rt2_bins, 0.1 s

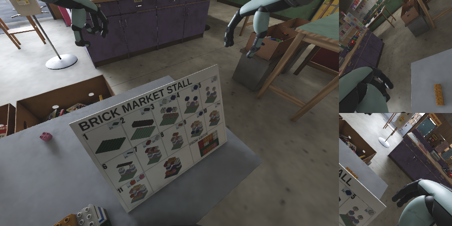R 516 -199 1124, 0 0 -100, 91 42 0, 52, tips 13 7 104, 18 71 105, 3 71 105. L 571 147 1116, -2 2 -100, -92 39 2, 30, tips 13 -10 91, 13 -69 91, 5 -37 63. Base. Camera 198 -8 1271, 64 -6 -77, -7 -100 2

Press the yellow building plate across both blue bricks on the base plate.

0 129 128 128 128 128 128 91 128 128 128 128 128 128 128 128 128 129 128 127 128 128 128 160 128 128 128 128 128 128 128 128 128 128 128 128
